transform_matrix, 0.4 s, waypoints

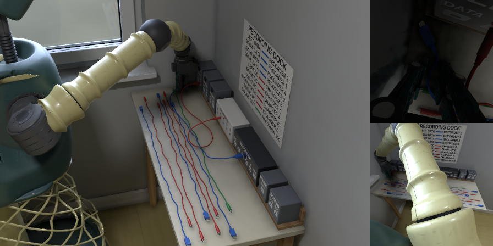R 778 302 782, 0 0 -100, -13 -99 0, 24. Base. Camera 76 -1419 1904, 31 75 -59, 92 -38 0
matrix: 0.991 -0.135 -0.004 0.778 -0.135 -0.991 0.003 0.302 -0.004 -0.003 -1.000 0.782; gripper: 0.024
base: 0.000 0.000 0.000

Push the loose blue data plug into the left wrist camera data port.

matrix: 0.992 -0.127 -0.002 0.778 -0.127 -0.992 0.007 0.302 -0.003 -0.006 -1.000 0.782; gripper: 0.000
base: 0.000 0.000 0.001
